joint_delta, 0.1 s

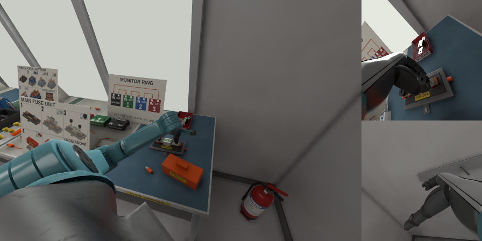R joints 59 61 -39 137 21 -97 140, 522 -306 358, 84 31 -44, 34 -94 -1, 96, tips 15 -12 123, 21 106 124, 4 106 125. L joints 13 43 -8 120 13 -98 62, 442 402 71, 0 0 -100, -72 -70 0, 19, tips 16 -30 124, 20 -64 125, 4 -64 125. Torso joints 343. Base. Head 44 38. Camera 118 60 562, 57 55 -61, 69 -72 0

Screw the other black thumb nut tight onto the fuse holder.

R500501500500500500500500 L500498498503497497502485t501483495i499511497m500506498 E500500
